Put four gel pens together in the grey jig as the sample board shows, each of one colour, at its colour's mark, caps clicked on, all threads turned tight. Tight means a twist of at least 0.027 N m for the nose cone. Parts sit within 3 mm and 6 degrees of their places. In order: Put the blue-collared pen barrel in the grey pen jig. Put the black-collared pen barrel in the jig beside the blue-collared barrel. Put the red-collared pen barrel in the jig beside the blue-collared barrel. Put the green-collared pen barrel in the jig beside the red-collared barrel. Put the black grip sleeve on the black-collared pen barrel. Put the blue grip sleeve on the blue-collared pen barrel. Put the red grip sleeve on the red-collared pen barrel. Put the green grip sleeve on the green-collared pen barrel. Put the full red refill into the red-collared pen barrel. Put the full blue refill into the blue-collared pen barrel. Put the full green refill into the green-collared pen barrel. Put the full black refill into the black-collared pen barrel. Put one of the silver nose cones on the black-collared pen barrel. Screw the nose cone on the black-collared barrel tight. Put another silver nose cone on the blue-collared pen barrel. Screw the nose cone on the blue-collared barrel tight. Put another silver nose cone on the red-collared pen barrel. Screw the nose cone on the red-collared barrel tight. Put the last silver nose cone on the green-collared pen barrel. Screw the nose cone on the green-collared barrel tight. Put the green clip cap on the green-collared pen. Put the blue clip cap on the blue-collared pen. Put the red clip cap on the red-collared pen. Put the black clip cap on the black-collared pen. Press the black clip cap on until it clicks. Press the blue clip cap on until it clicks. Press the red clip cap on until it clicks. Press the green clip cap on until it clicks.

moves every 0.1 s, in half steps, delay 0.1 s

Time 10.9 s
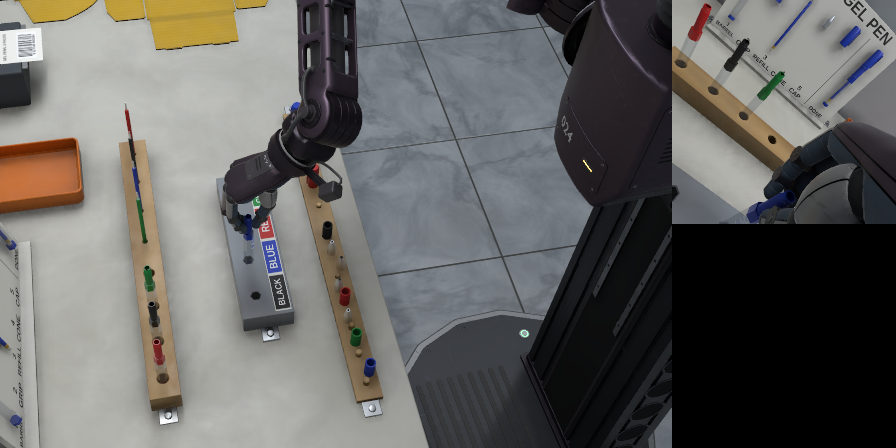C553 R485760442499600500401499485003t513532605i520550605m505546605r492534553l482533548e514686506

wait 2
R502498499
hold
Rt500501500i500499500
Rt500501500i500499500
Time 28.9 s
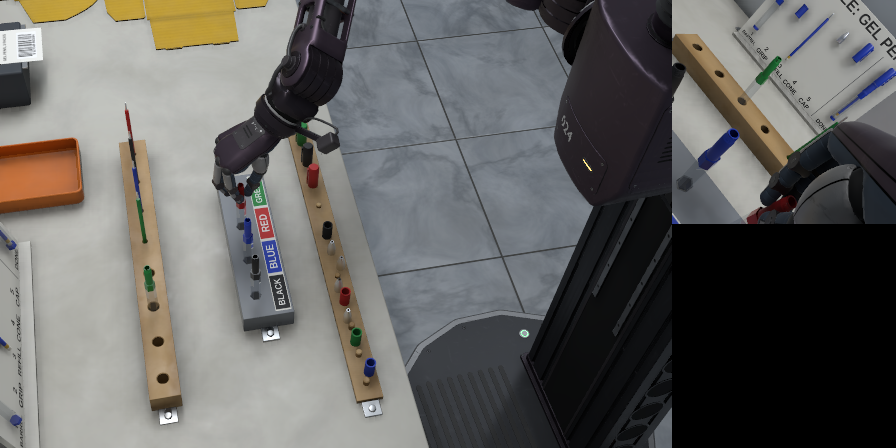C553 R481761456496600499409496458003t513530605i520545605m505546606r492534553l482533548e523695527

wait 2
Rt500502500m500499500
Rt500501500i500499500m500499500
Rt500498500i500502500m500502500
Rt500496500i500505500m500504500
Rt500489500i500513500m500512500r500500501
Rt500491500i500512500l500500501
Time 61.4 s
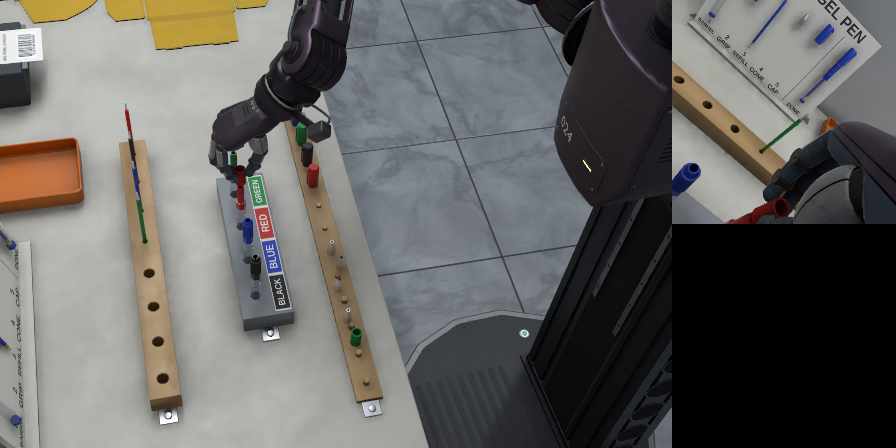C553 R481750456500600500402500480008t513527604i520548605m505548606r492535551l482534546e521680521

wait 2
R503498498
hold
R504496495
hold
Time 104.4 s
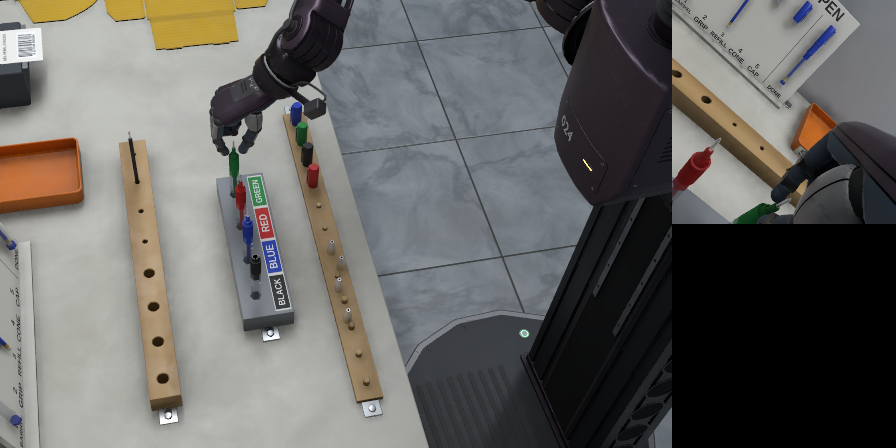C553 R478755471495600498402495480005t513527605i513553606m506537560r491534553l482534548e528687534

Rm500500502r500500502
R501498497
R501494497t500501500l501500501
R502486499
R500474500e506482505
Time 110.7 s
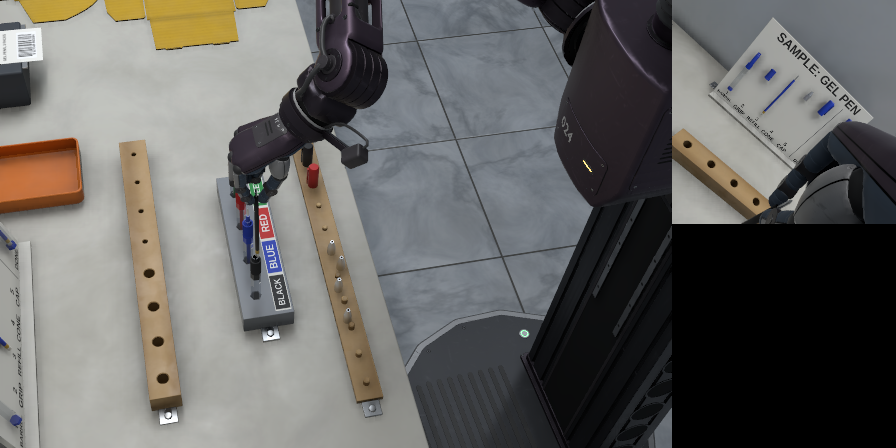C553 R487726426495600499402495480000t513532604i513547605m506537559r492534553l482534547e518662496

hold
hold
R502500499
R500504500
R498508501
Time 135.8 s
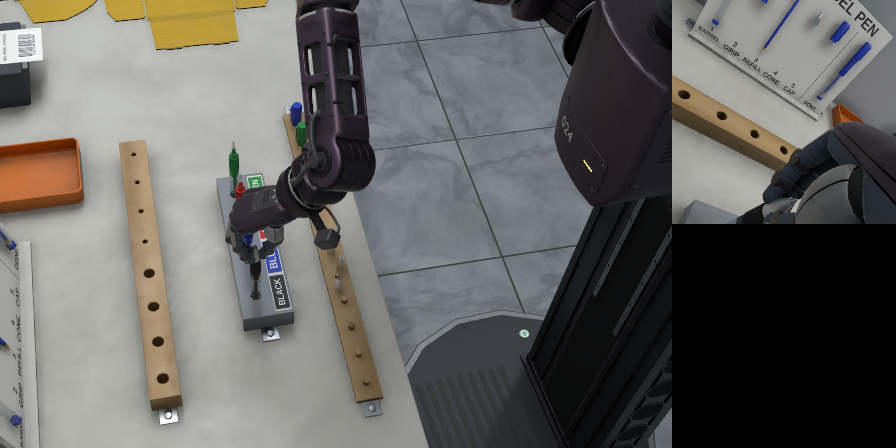C553 R487756426500600500401500512003t510532604i519546604m506549605r491534548l482534544e512679483

R503500501500544500500r500501499e508484456
R503500501500544500500t508517494m499489495l500501499e510484454
R503500501502544499500e513484448
R503498498500542500500e513486452
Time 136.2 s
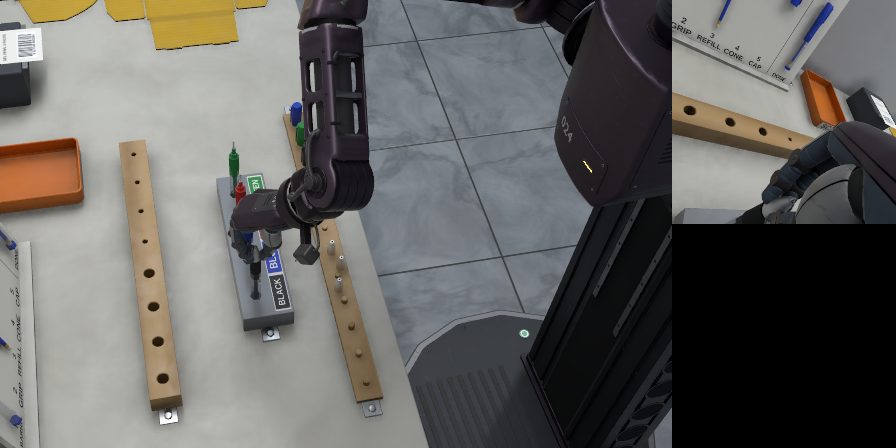C553 R487756426500600500408500540002t509532604i520546605m506549605r492535547l482535543e513675473

R503498498500528500500t510517493r500501500
hold
R503500501
R503500501500500500500t507514495m498490495
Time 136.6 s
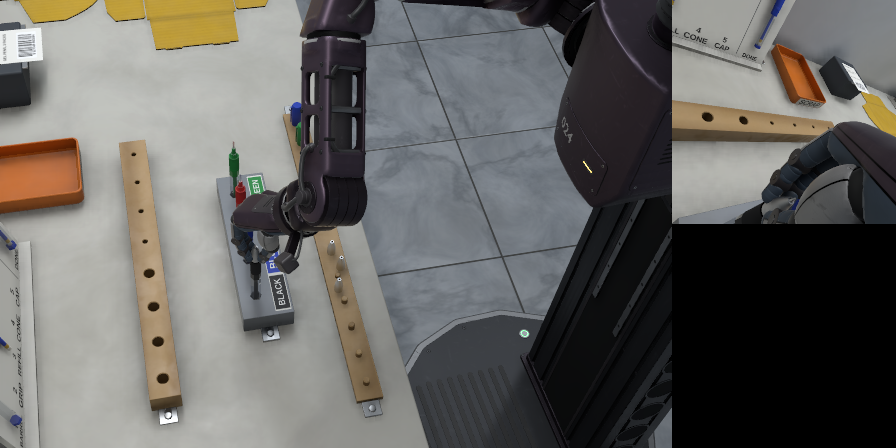C553 R487756426500600500418500557003t512532604i520546605m506549606r492536547l482535542e515673467

Rt507516494i498493497m498489494
Rt503508497i499497498m500494497
Rt499500500i501500500m501500500
Rt499498500i500502500m501503501
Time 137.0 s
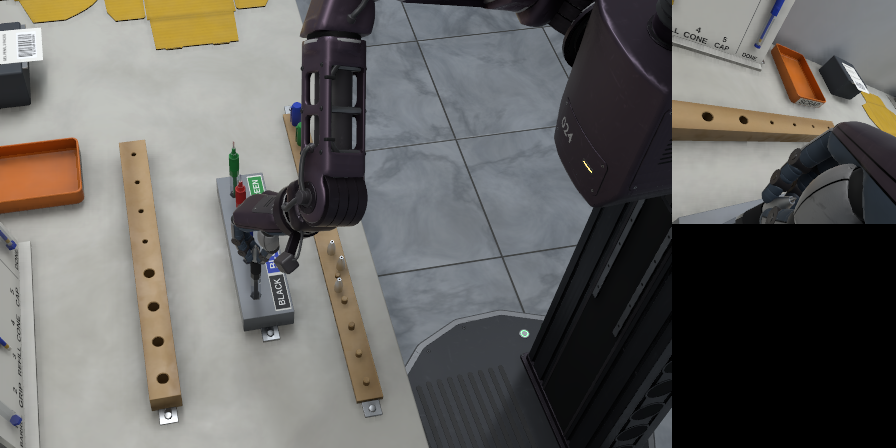C553 R487756426500600500418500557002t513532604i520547605m504548605r492536547l482535542e515673467

Rt500496500i500504500m501505500
Rt501490500i500510500m501511500r500500501l500500501
Rt501488500i500513500r500497503l501498504
R502498499t501492500i499508500m500506500r500498505l500499503
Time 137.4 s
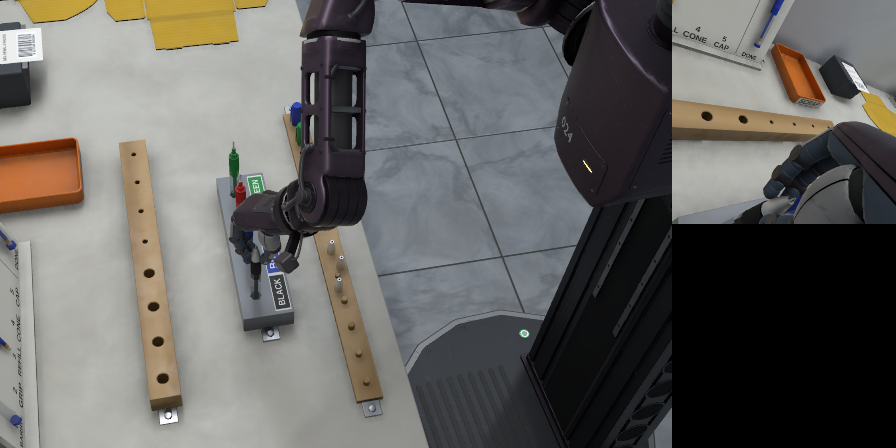C553 R487756427500600500418500557013t512527604i521552605m506554605r492536547l481535543e515673468

Rt500497500m499501500r500499503l500498504
Rr500500502l500500503
Rr500500502
Rl501500501
R502498499r500500502l500500501
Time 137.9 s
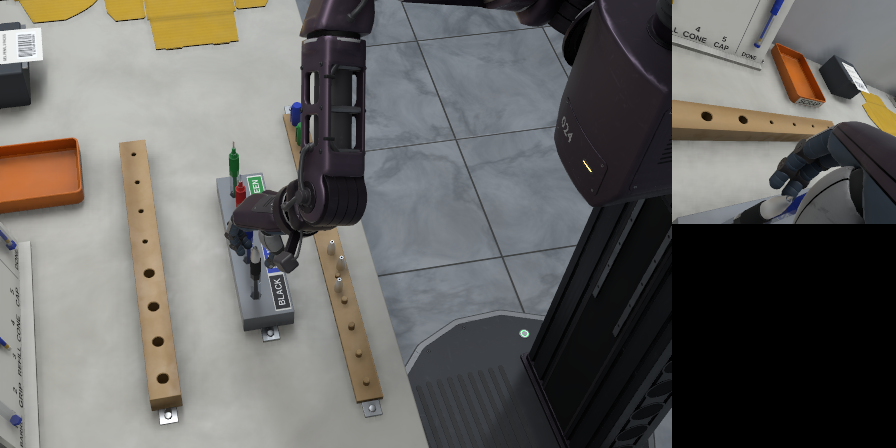C553 R487756427500600500418500557027t512520604i520560605m505559606r492534553l482534548e515673468

R502490499500494500500r500500502l500500501
R502480499500484500500l500500501
R507466500500474500500r500500502l501499501
R511450502501470502500r500500501e511452527
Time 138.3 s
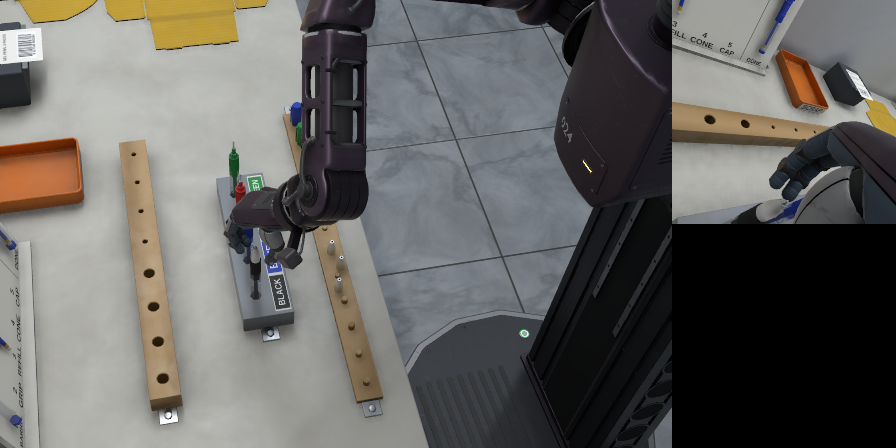C553 R487754426500600500415500552027t512520604i520560605m505559606r492534555l482533549e515672469

R531448506500470500500
R559458513500470500500
R582488517500470500500
R587522521500468500500
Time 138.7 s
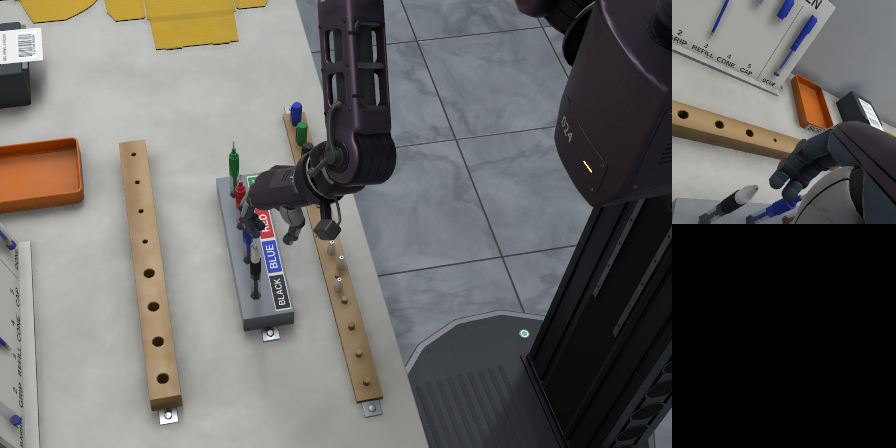C553 R494745428500600500406500534027t512520604i520560605m505559606r492534555l482533550e517663475

R575556517502470499500e490522500
R559578513502470499500e484542487
R548588511500470500500e482556481
R543592510500468500500e477578494
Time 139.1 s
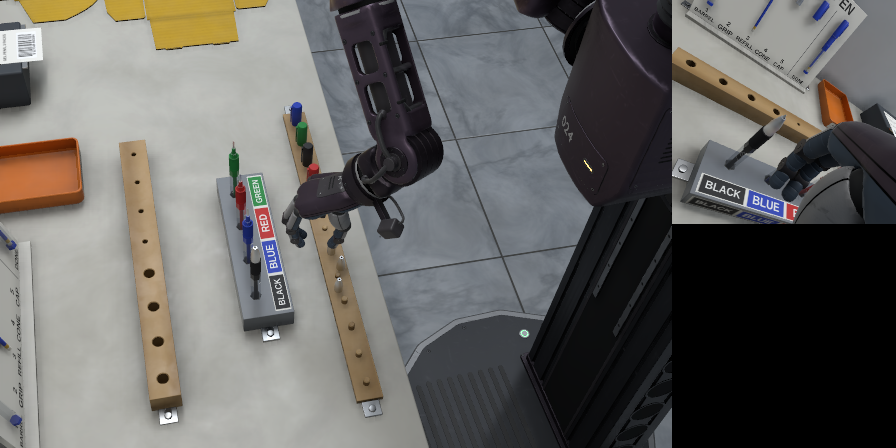C553 R508756432500600500401500514027t512520604i520560605m505559606r492534555l482533550e516665475

R537584508500470500500e475588510
R532572507500470500500e480582516
R522554504500470500500e485562525
R516540501500470500500e491546526
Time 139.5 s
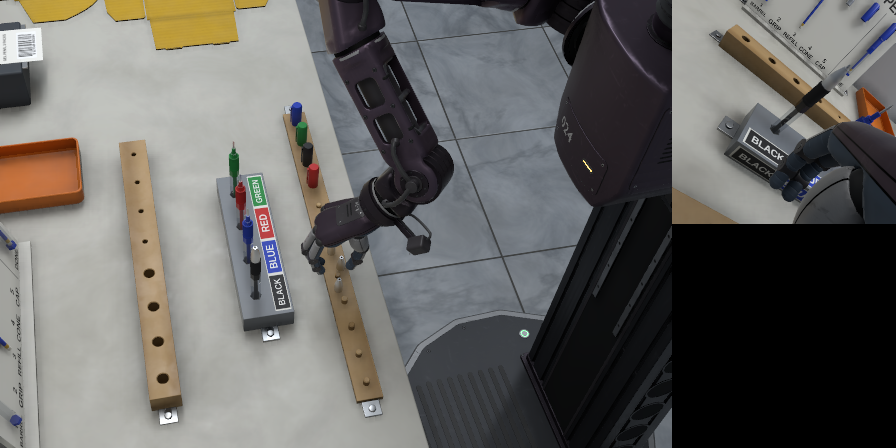C553 R514772433500600500400500493027t512520604i520560605m505559606r492534555l482533550e512680476

R508524502500476500500
R504510499500486500500
hold
hold
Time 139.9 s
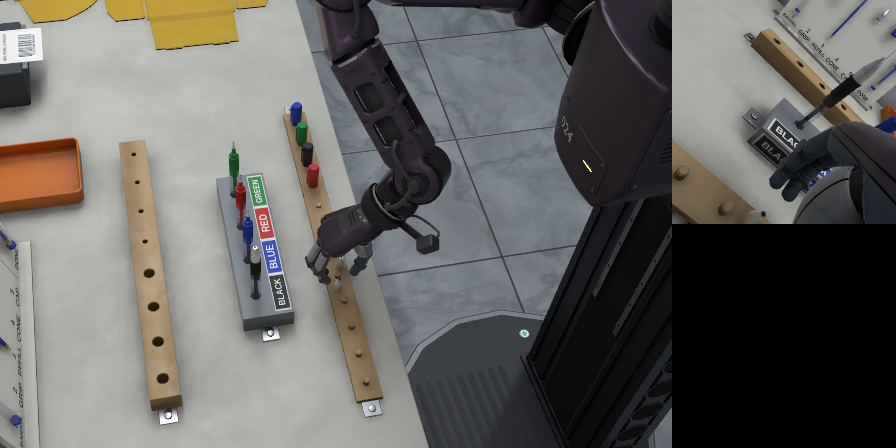C553 R516776434500600500402500479027t512520604i520560605m505559606r492534555l482533550e511686479

R502500499
R502502499t500505500i500497501m500494500
R502516499
R502528499t500505500i500496500m500494500
R502534499t500504500i500494500m500494500
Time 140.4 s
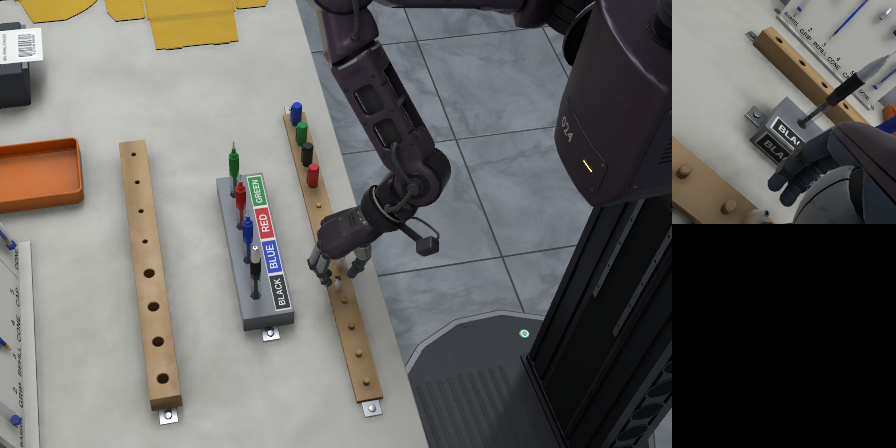C553 R516778434500600500402500480019t513524604i520557606m505554606r492534555l482533550e511687479

R501528497t500504500i500494500m500494500
R502516499t500504500i500494500m500494500
R502506499t500504500i500494500m500494500
Rt500505500i500494500m500494500
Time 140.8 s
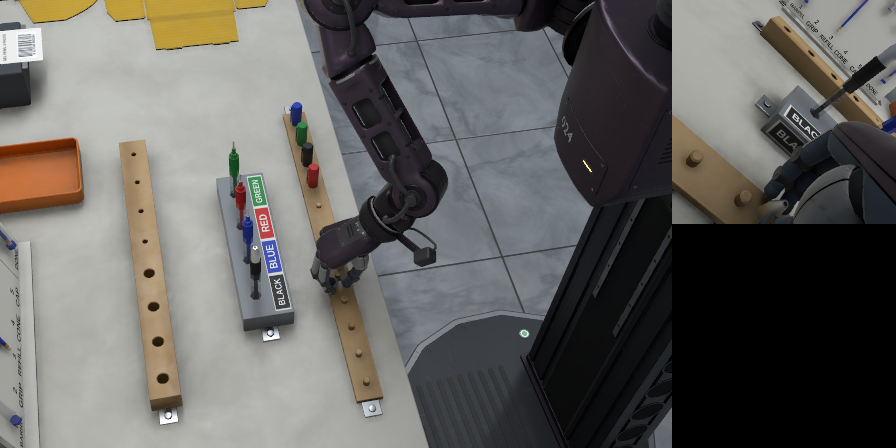C553 R515782434500600500402500480008t513528605i520550606m505547606r492534555l482533550e510693479

Rt499500500i500494500m500499499
Rt500503499i500498499m500497498
Rt501507498i499498498m500497498r500500499l500500499
Ri499499499r500500498l500500498
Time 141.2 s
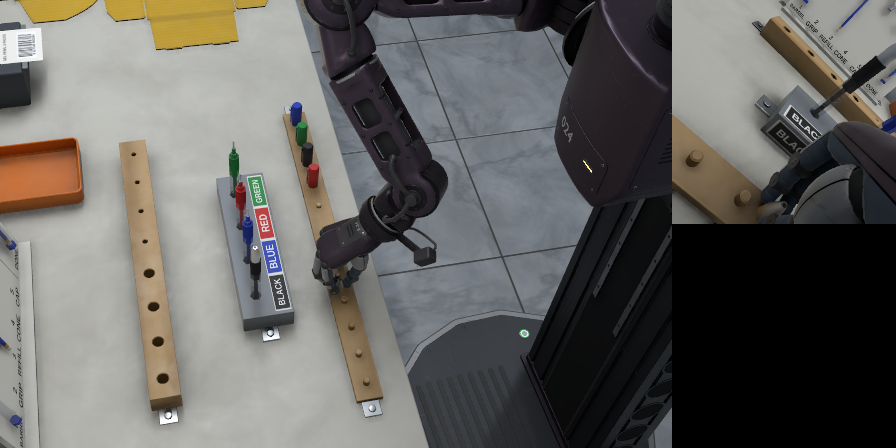C553 R515782434500600500402500480005t512528605i520546606m506545605r492534555l482533550e510693479

Rr500500497
Rt500505498i499497499l500500498
R502492499
R502482499
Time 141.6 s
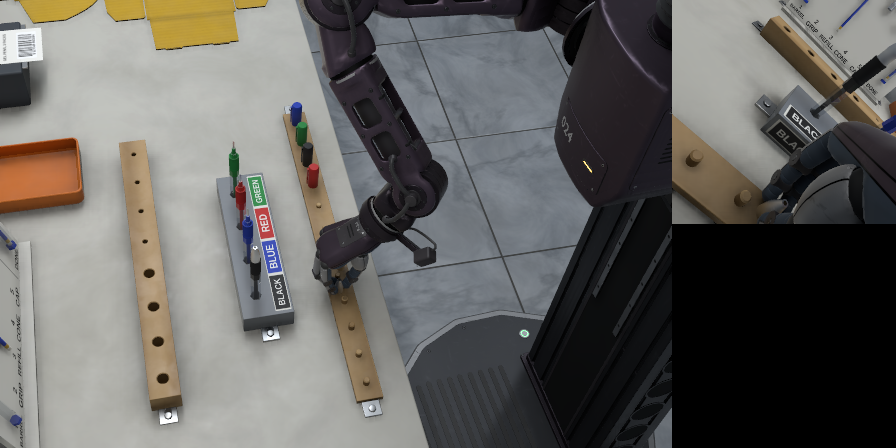C553 R516782434500600500402500480005t513529605i520547606m506545606r492534553l482533548e510693479

R499464498i500497499r500501499l500501499e501466504
R496448501e503450508
R487430502e505432521
R475418505e509418535
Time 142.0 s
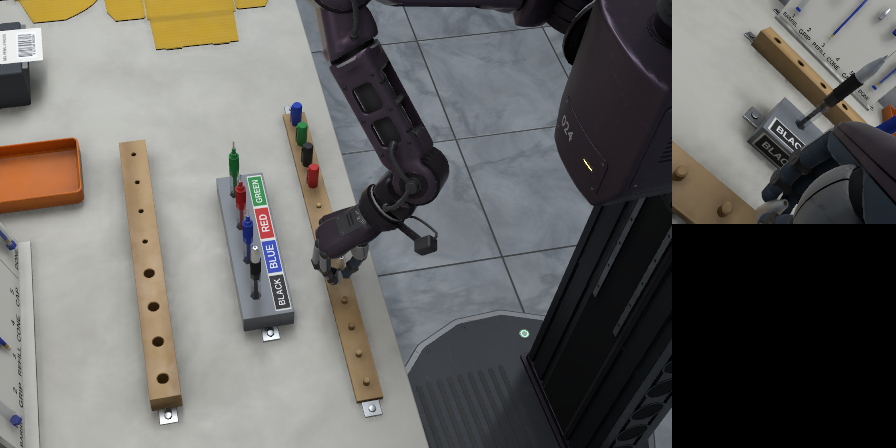C553 R515775434500600500402500480005t513529604i520547605m506545606r492534552l482534546e511687480

R462406509e518408544
R458404509e522412550
R454404510e523434566
R449408511e522458575
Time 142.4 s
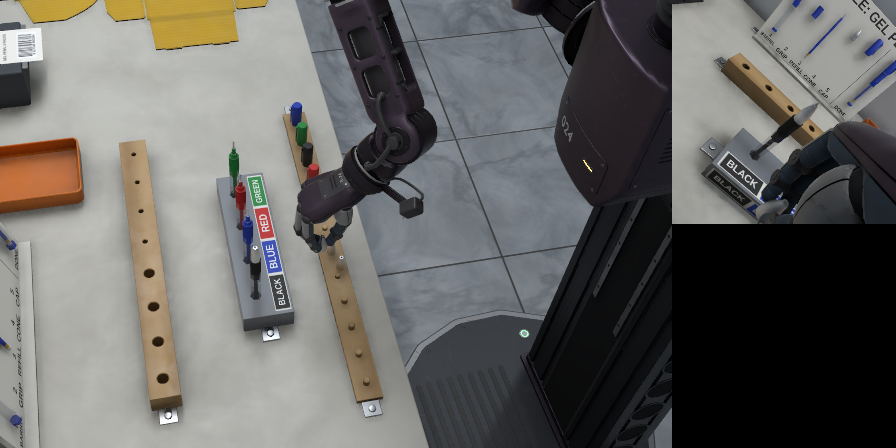C553 R507758436500600500402500480004t513529604i520547605m506545606r492534552l482534546e513671487

R437422514e519482577
R425442517e511508570
R420470518e504522555
R426492516e498534540
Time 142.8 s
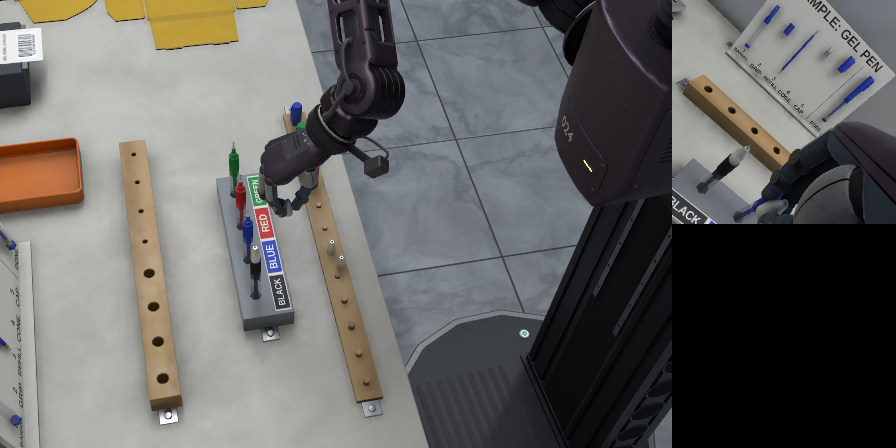C553 R495744439500600500402500480004t513529604i520547605m506545606r492534552l482534546e517666501

R445508511e496532522
R464514508e495528511
R481512504
hold
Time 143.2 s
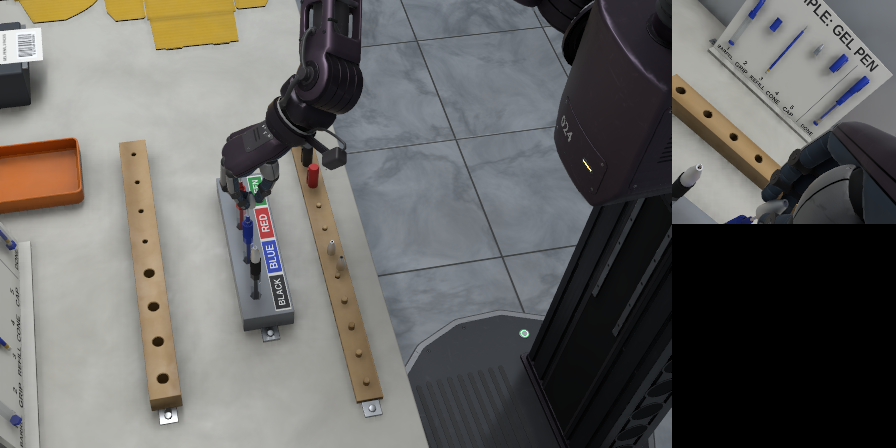C553 R484745441500600500402500479004t513529604i520547605m506545606r492534552l482534546e516672507

hold
hold
R504504499503500505500
R504510499506500508500
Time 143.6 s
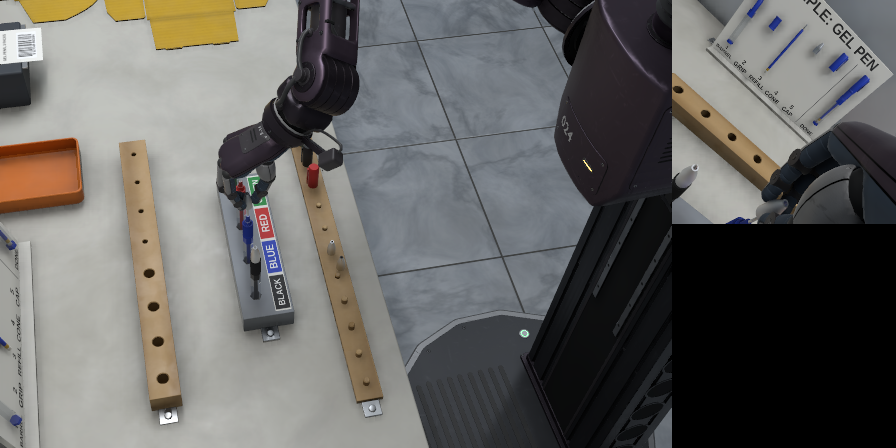C553 R484746441500600500402500480004t513529604i520547605m506545606r492534552l482534546e516673507

R504514499
R502514499502500503500
R502520499
R502524499
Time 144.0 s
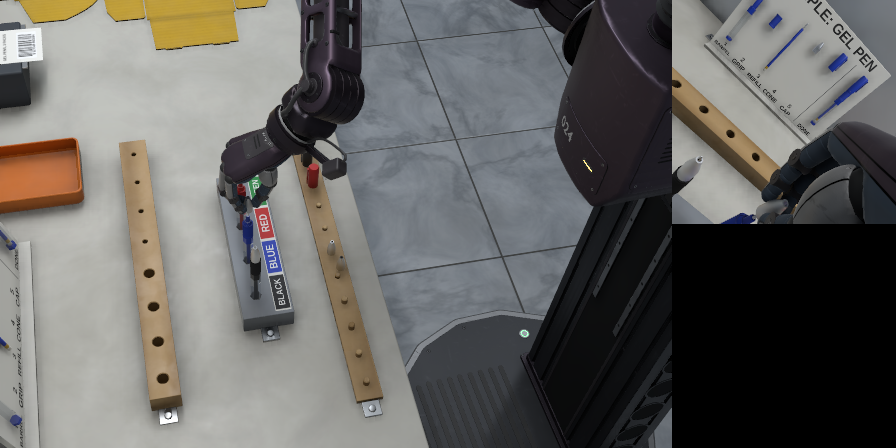C553 R484748442496600503402497479004t513529604i520547605m506545606r492534552l482534546e516674506

R503526498
R503522498
R504516499
R502510499
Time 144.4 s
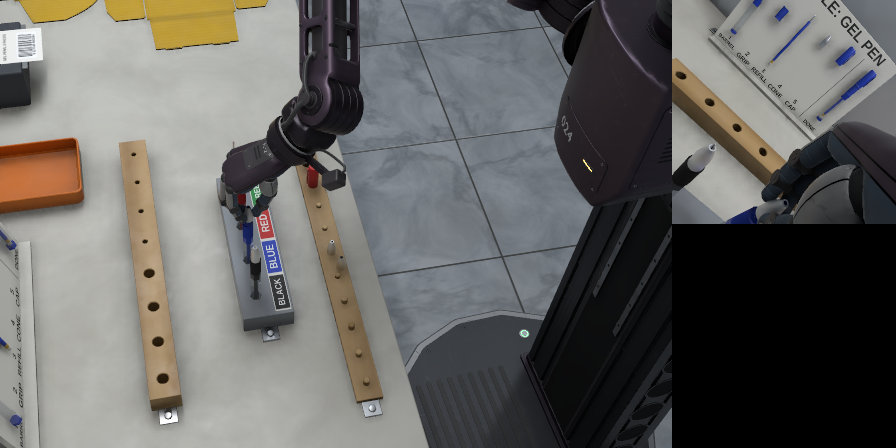C553 R484753441496600503402497480004t513529604i520547605m506545606r492534552l482534546e514677505

R502506499
hold
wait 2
Rt500503500i500499500m500499500
Rt500501500i500499500m500499500
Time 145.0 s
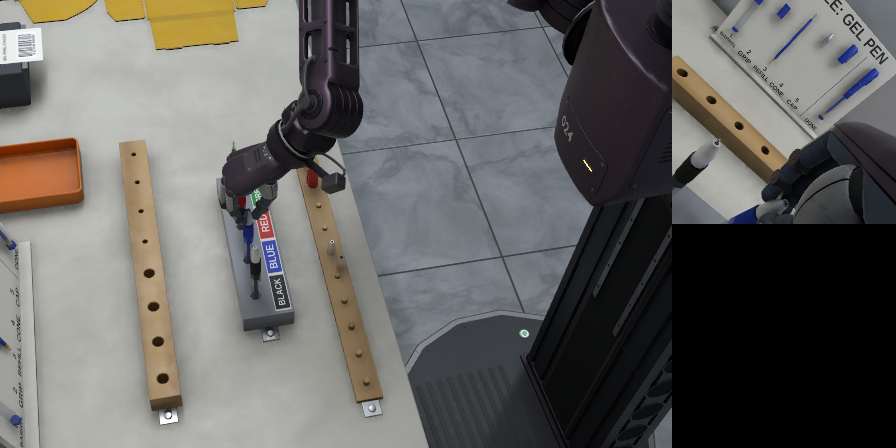C553 R484754441496600503402497479004t513529604i520547606m506545606r492534552l482534546e514679505

Rt500498500i500502500m500502500
Rt500496500i500504500m500504500
Ri500504500
R502498499i500504500m500505500
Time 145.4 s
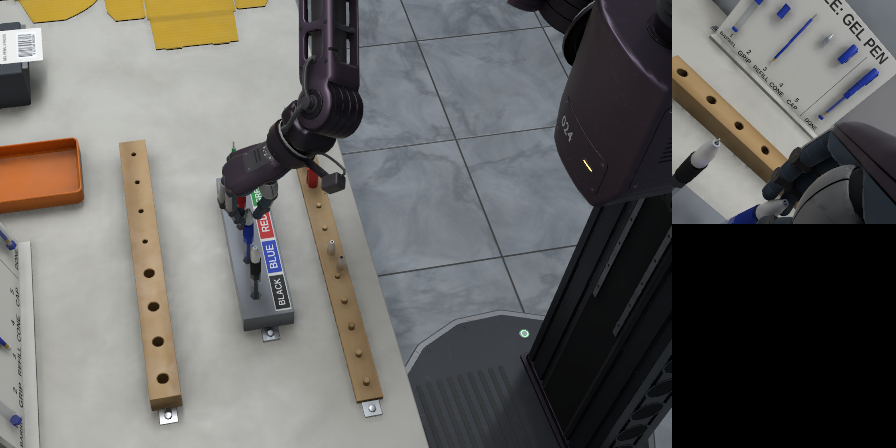C553 R484754441496600503402497479010t513526605i521550606m506548606r492534552l482534546e514679505

Rt500501500m500505500r500500502l500500501
Rr500499502l500499502
R502500499i499500500m500501500r500499502l500499502
R502502499498498497500r500500502l500499502
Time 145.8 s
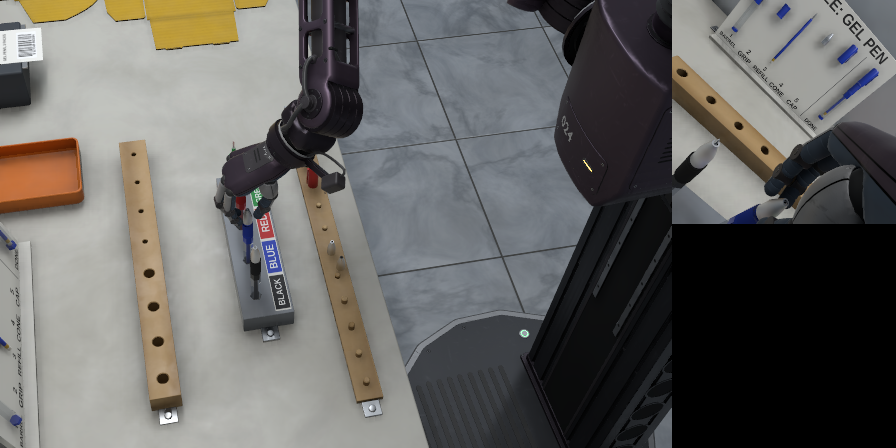C553 R484754442496600503402497479014t513526605i521553606m506553606r492534553l482533548e514678505

R496504498497498495500e501514512
R484506494495498493500l500500501e499524513
R485506481497498495500e496518498
R498504465499496498500e493508478
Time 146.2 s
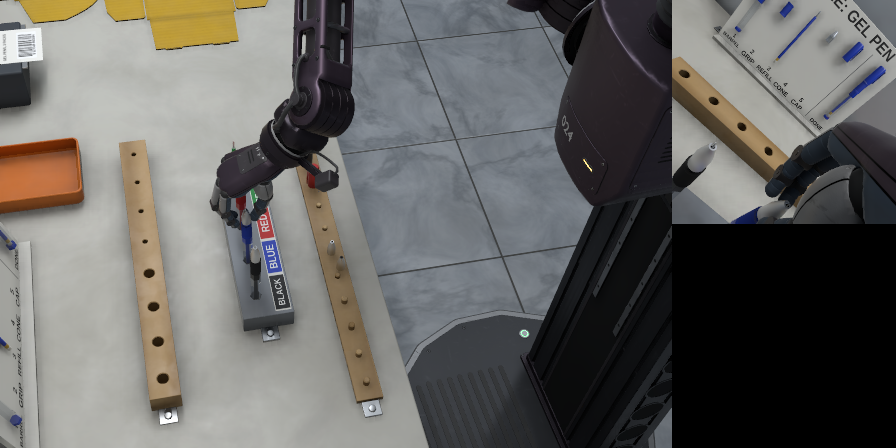C553 R482755441500600501402500478015t513525605i520553606m506553606r492534555l482532549e514681506

R517502464500496500500e493502476
R531500486500496500500e499502498
R535500515498496501500e506498520
R522498536498494501500e512498543
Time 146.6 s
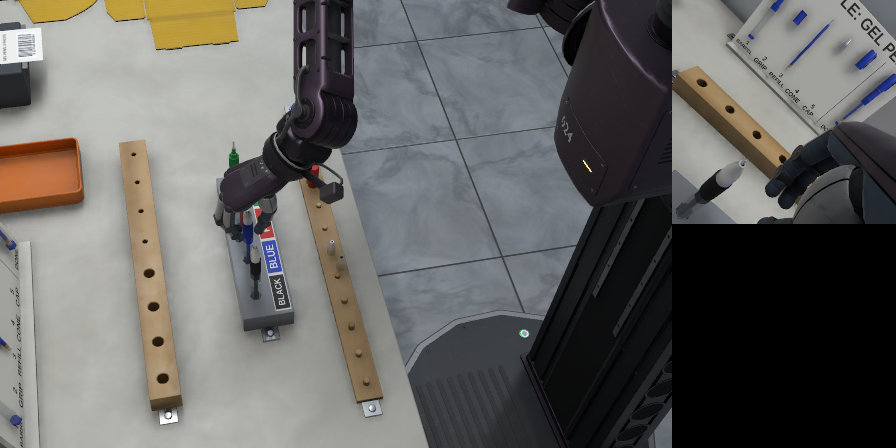C553 R485756437500600500403500476014t513526605i520553606m506553606r492534555l482533550e513682503

R504498545e516496548
R492500549502496499500m499498499
R483500536502496499500m498494498
R473500514502496499500
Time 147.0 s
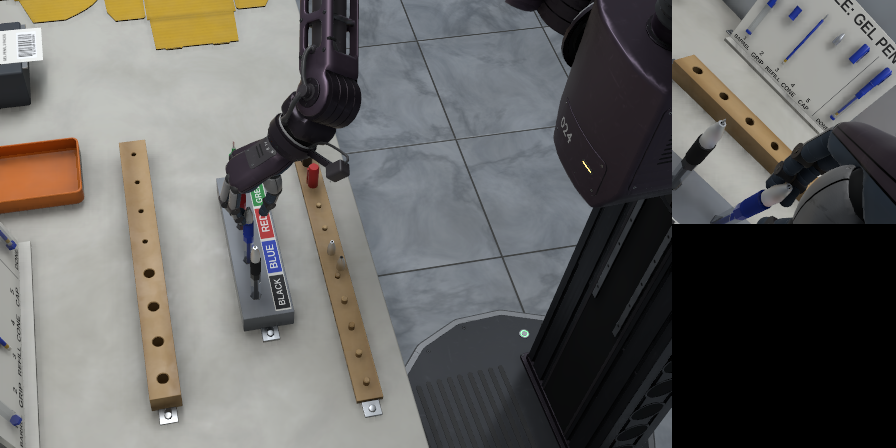C553 R485756445500600500404500473017t513526605i521557607m506554606r492534555l482533550e516681511

R472498483500496500500i500496499m500499500
R483498461500496500500i500499500
R501498451501494502500m501501500
R516498448
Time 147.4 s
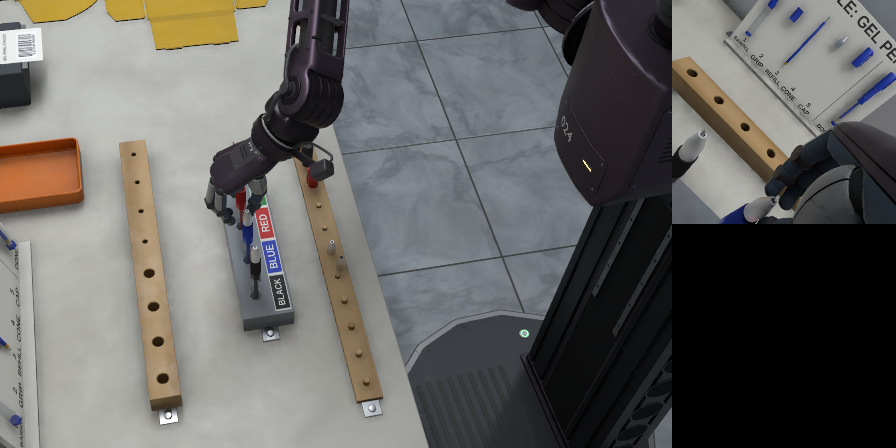C553 R481756442500600500405500470014t512526605i520552606m505552606r492534555l482533550e515682510

R526498463498496501500
R536498485498496501500t506505499e499496496
R531500517500494500500
R518498536t500501500
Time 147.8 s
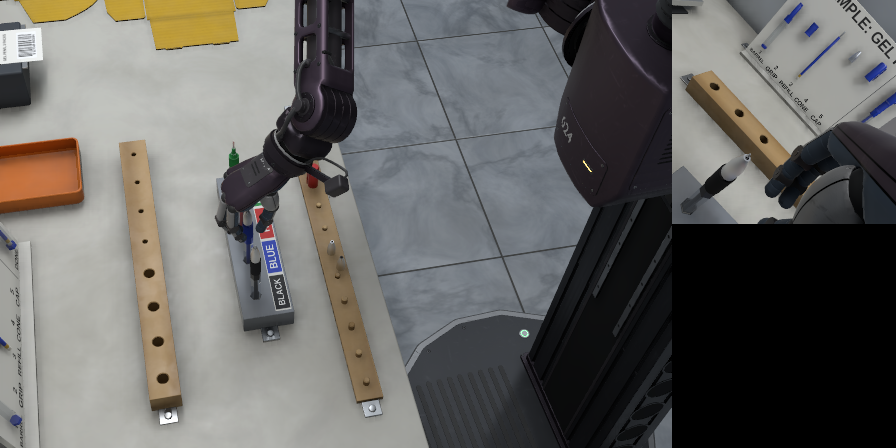C553 R486756437500600500406500467014t513526604i520552606m506553605r492534555l482533550e514682505

R499498544500496500500t499500500
R487500548500496500500
R479500536500496500500m499494498e513512537
R472500512502496499500i499496499e504514517
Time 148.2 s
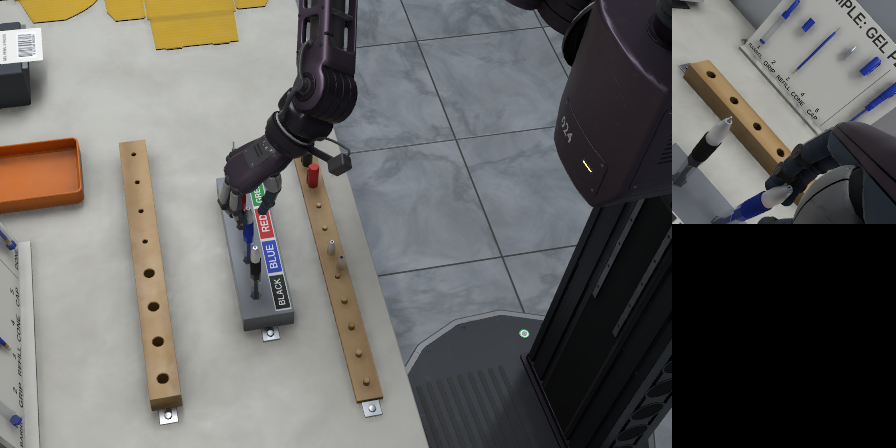C553 R485756445500600500407500464016t513526604i521557607m506554606r492534555l482533550e516681513

R475498481500496500500i499496498
R486498459500496500500i500499499
R505500451500496500500m500501500
R519500450500494500500
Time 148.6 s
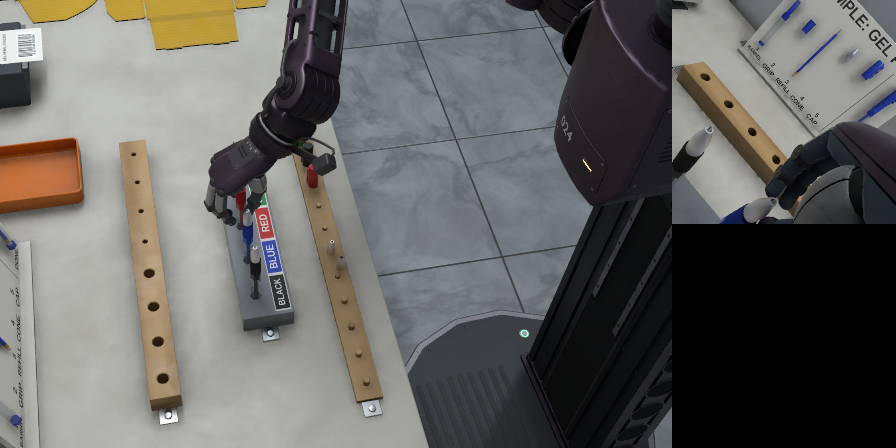C553 R481756442500600500408500462013t512526604i520552605m506552605r492534555l482533550e516683512

R530498465
R535498488501496502500t507504500
R528500517501496502500t503502500
R513500537500496500500t501501500
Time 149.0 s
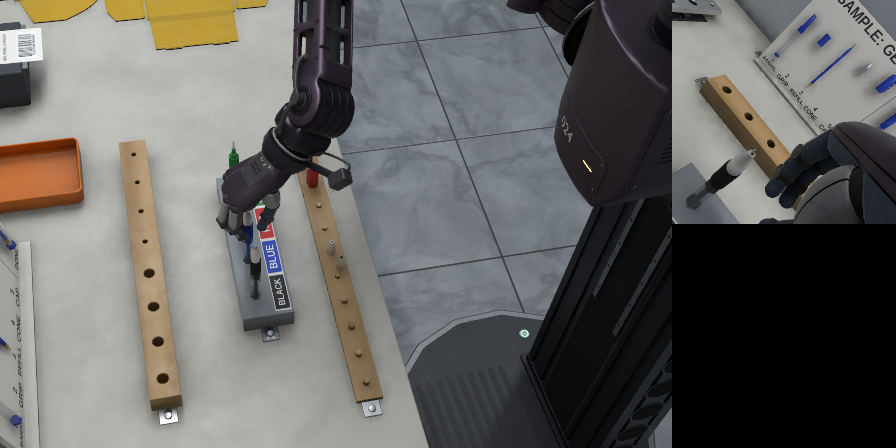C553 R486756437500600501409500459014t513526605i520552605m506553605r492534555l482533550e514684508

R497498546500494500500e517496542
R484498547500496500500m500499500e519492545
R477500533500496500500m499494499e511494524
R470502509500496500500
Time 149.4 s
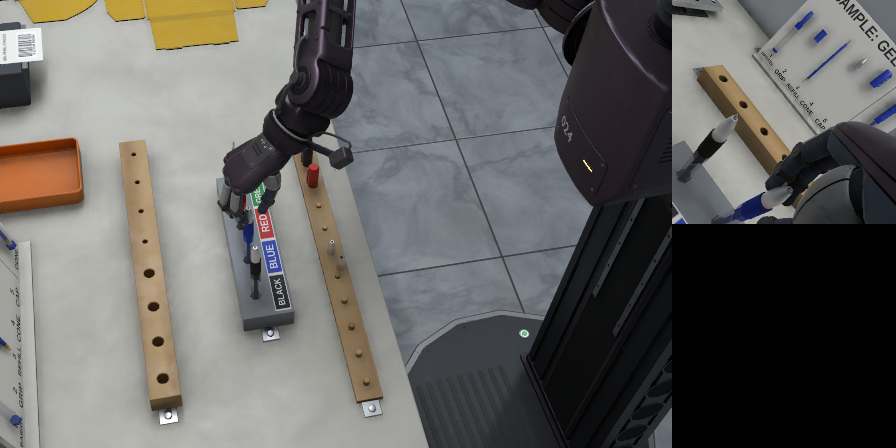C553 R485755445500600500410500456016t513526605i521557606m506554606r492534555l482533550e517683515

R476500480m500499500
R489498459500496500500
R508498451500496500500
R523500453500494500500
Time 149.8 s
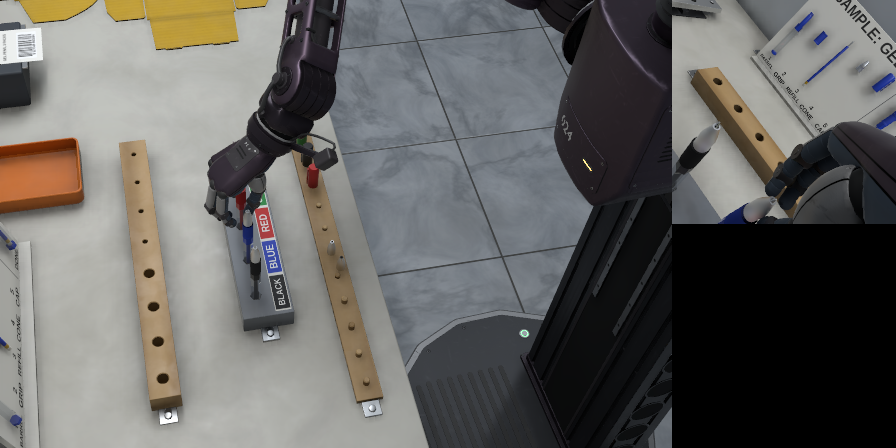C553 R481756441500600500412500453014t512526605i520552605m505552605r492534555l482533550e516683513

R533498467t502501500
R536498492500496500500t506504500
R528500520501496502500t502502500e510494525
R512500538500496500500t500501500
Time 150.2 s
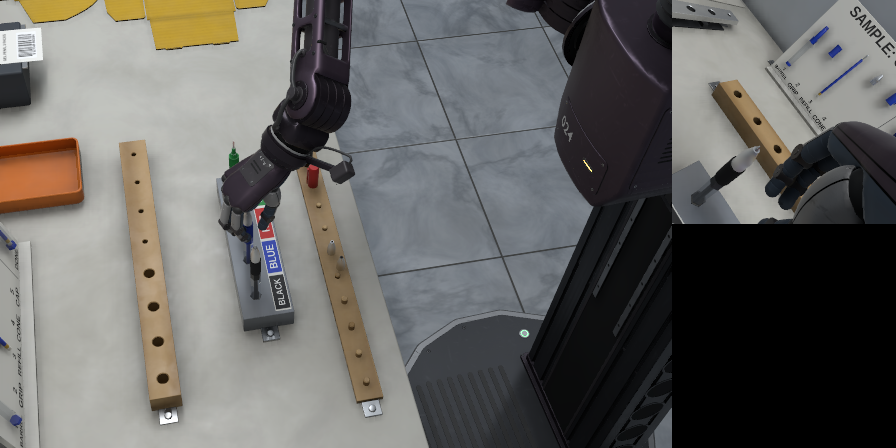C553 R486756437500600500413500451014t513526605i520552605m505552605r492534555l482533550e515684510

R492498544500496500500
R478500546500496500500
R478502539500496500500m499495498
R488500525
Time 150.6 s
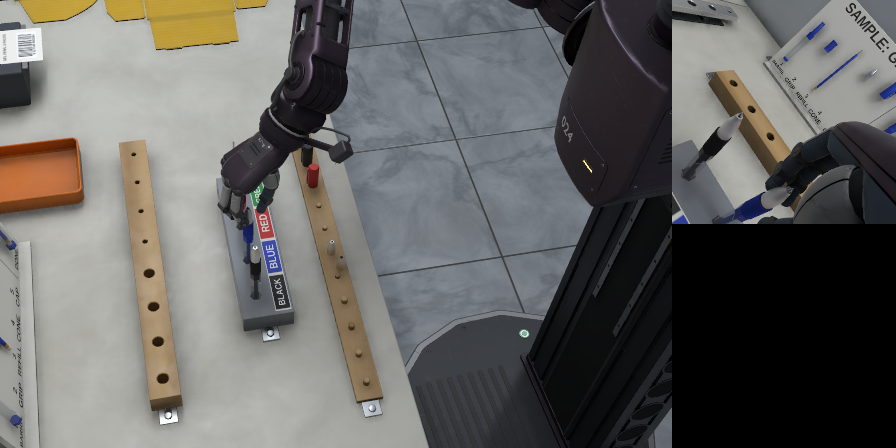C553 R484756445500600500415499448016t513526605i521557606m506554606r492534555l482533550e518683517

hold
hold
hold
hold
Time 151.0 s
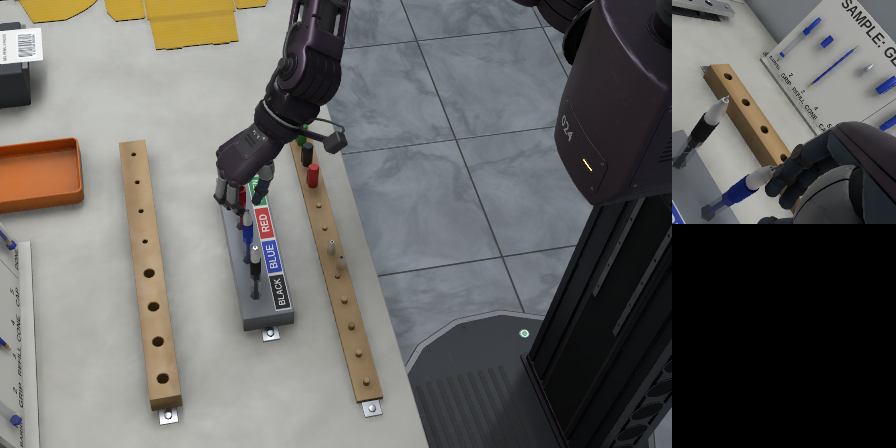C553 R484756447500600499415500447013t513526605i520552605m505552605r492534555l482533550e519683519

hold
R488500486
R479500473
R485500460
R502500457
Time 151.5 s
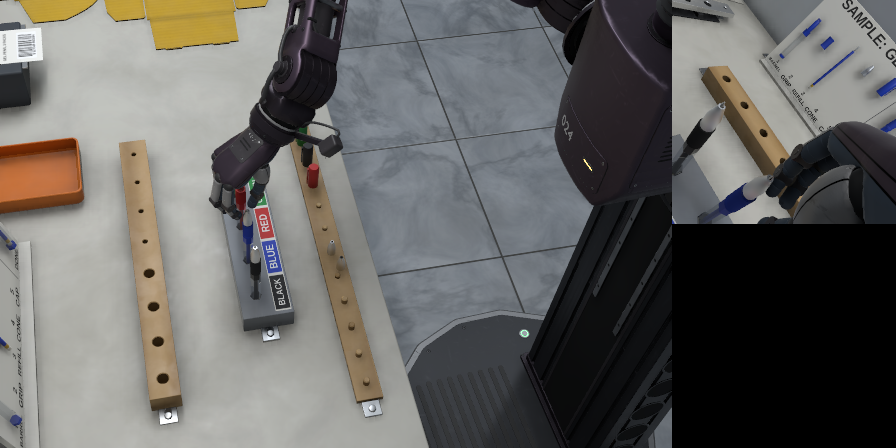C553 R481756445500600500415500447013t513526605i520552605m505552605r492534555l482533550e518683517

R520498455e487496463
R531498460
R537498480t506503499
R533500506t506505499
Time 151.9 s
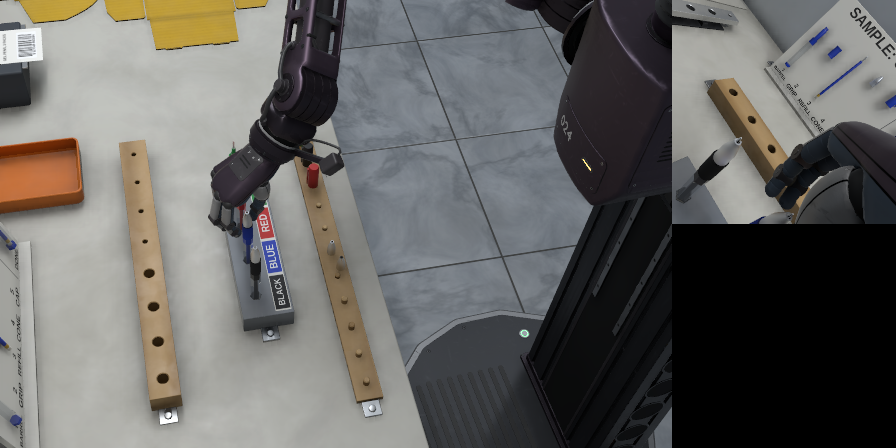C553 R483756438500600500415500447018t509522605i520552605m505552605r492534555l482533550e515682510

R518500534t501501499
R500500543
R484498545t499499500
R475500541
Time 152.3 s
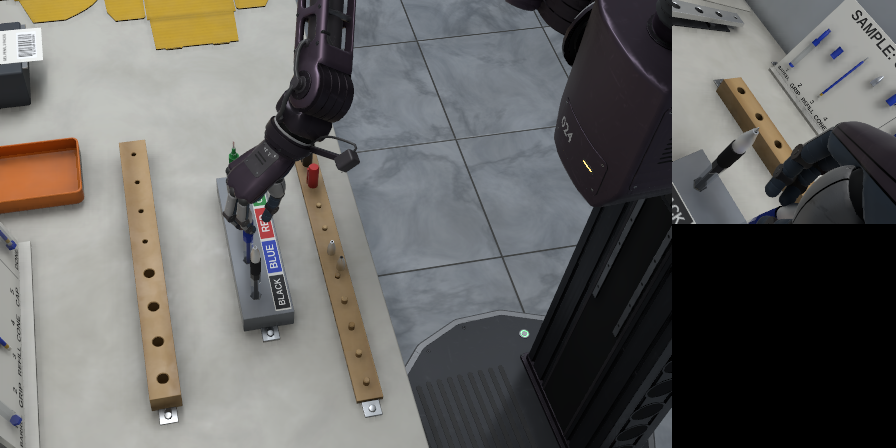C553 R487755441500600499415499447015t513526604i520552605m506556606r492534555l482533550e517683515

R471500518m500495499
R472500490m500499500
R485498464
R503498454e483496458
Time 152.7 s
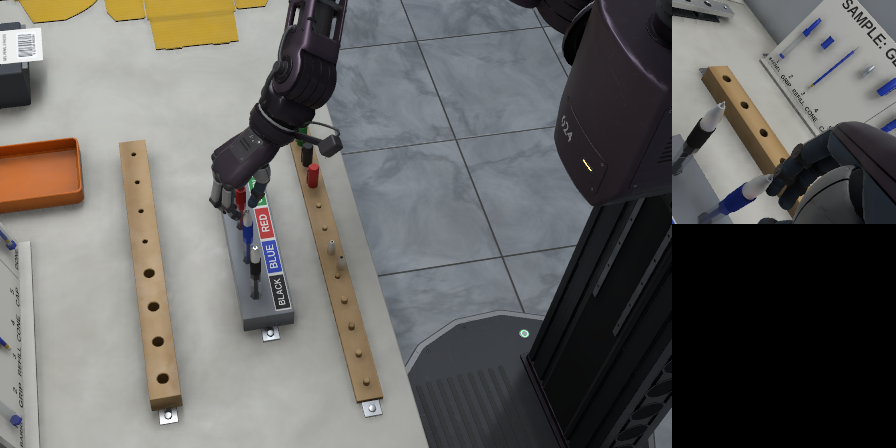C553 R481756445500600499415500447014t513525604i520553605m505552605r492534555l482533550e518683517

R519500453
R531500460
R537500480500500500500t504503500
R533498506t506505500
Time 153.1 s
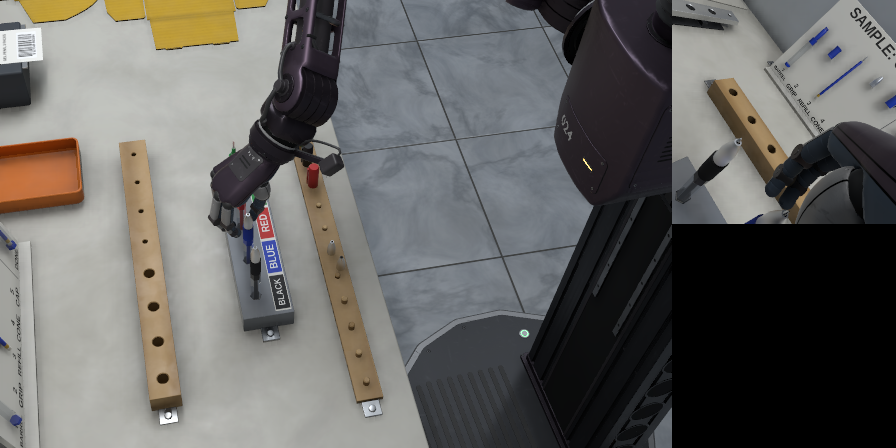C553 R483756438500600500415500447018t508522604i520552605m505552605r492534555l482533550e515683510

R517498532t501502500
R500498543
R484500545
R475502541e514492527
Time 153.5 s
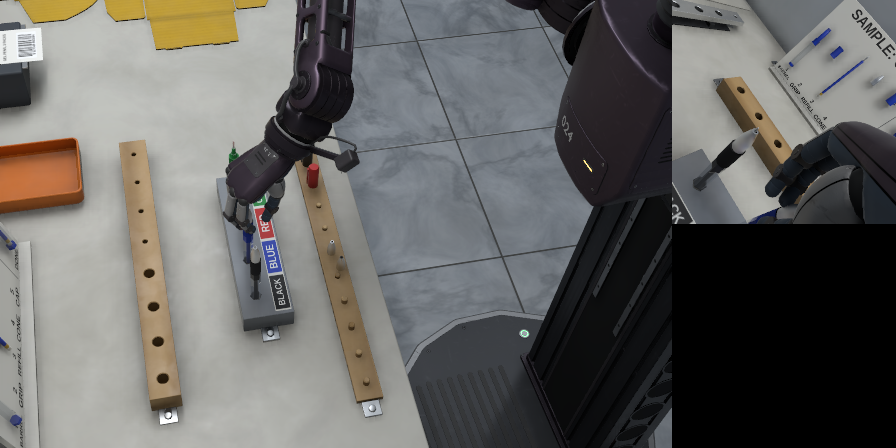C553 R487755441500600499415499447015t513526604i520552605m506555606r492534555l482533550e517683515

R470502520m499495498
R471500493
R485498464
R502498453
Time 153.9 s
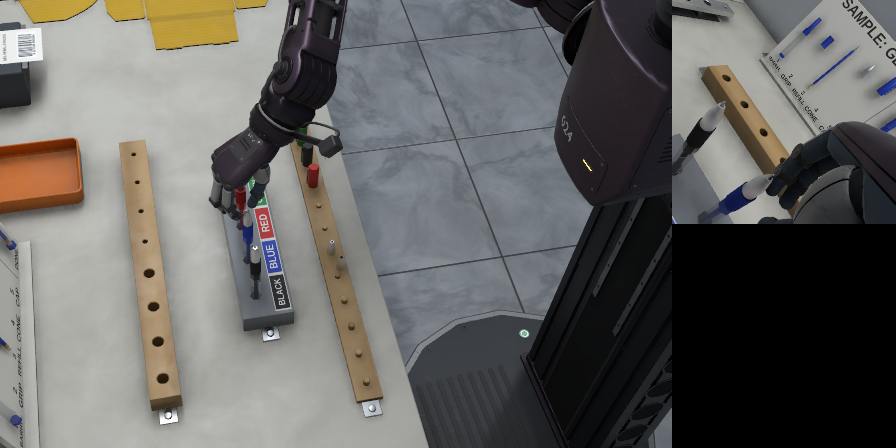C553 R481756446500600500415500448013t513526604i520553605m505552605r492534555l482533550e518682516

R519500453m500501500
R531498460
R537498480t505502500
R537498504t508505500
